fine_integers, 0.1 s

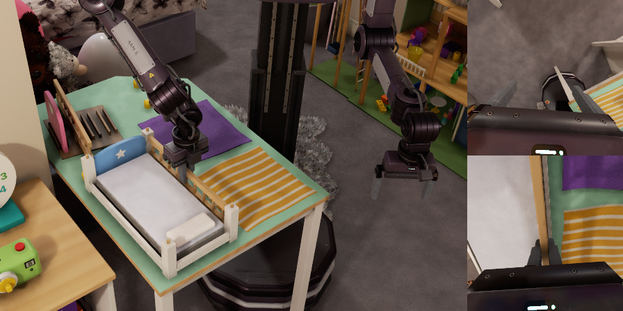R 314 -256 821, 0 -1 -100, -64 77 -1, 12. L 449 265 909, 0 -1 -100, 0 -100 1, 110. Base. Camera 1531 -169 1964, -75 2 -66, 0 100 4
31443,-25644,82136,10665,-29542,94,1152,44934,26453,90876,31319,-33,-10,11000,0,0,0

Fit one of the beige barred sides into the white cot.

31492,-25601,81869,10644,-29550,67,3052,44959,26423,90887,31331,-32,-28,11000,0,3,7
